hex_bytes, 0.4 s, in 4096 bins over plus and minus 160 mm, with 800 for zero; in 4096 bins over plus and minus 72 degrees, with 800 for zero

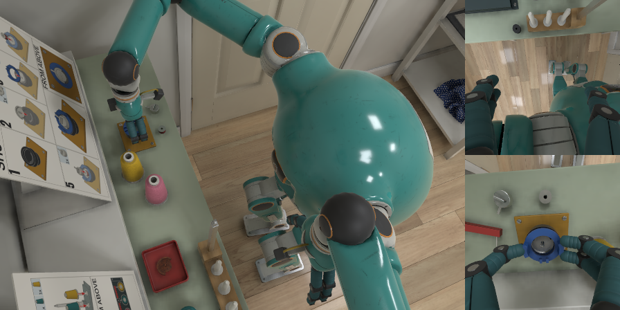R -167 940 546, 1 100 0, 36 0 -93, 47, tips 0 -33 133, 12 31 131, -12 32 131. L 205 756 174, 0 100 0, -26 0 97, 126, tips 0 75 145, 12 -74 147, -12 -74 147. Base. Camera 989, 8 89 45, 100 -9 0

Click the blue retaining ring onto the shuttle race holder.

8047FB879800800800BEB800800800800800800800800800800800800800800800000800800800800800800800800800800800800
